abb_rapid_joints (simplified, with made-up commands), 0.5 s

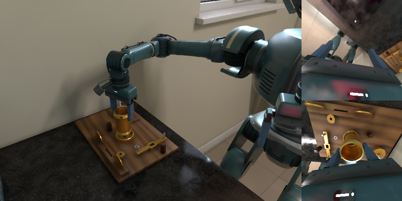R joints 74 70 -69 97 85 -96 7, 451 -401 126, 1 -1 -100, 33 -94 1, 65. L joints 120 36 -93 126 -62 88 -63, 307 98 248, 1 0 -100, 48 -88 0, 110. Torso joints 373. Base. Camera 758 184 586, -51 -68 -52, -80 60 -1
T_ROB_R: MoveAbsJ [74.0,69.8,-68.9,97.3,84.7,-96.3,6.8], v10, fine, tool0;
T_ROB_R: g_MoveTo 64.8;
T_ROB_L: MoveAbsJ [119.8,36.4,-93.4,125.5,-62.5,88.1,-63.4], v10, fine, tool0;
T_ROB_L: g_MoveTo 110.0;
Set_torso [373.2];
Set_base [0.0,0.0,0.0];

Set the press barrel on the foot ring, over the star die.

T_ROB_R: MoveAbsJ [72.4,70.1,-69.3,98.5,83.9,-93.8,7.7], v30, fine, tool0;
T_ROB_R: g_MoveTo 54.8;
T_ROB_L: MoveAbsJ [119.8,36.4,-93.4,125.6,-62.5,88.1,-63.4], v10, fine, tool0;
Set_base [-0.1,-0.1,0.0];
